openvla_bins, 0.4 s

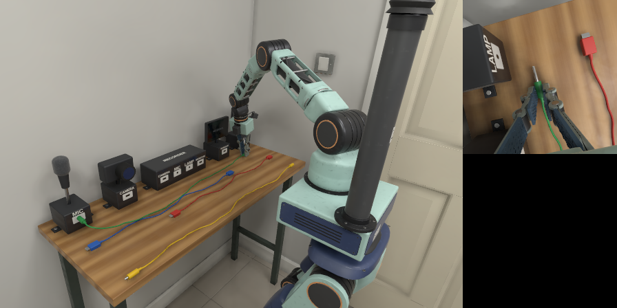R 63 -11 1469, 11 80 59, 79 29 -54, 12. Base. Camera 622, 4 -91 -42

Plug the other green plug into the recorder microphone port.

128 102 88 128 108 120 0 128 128 128
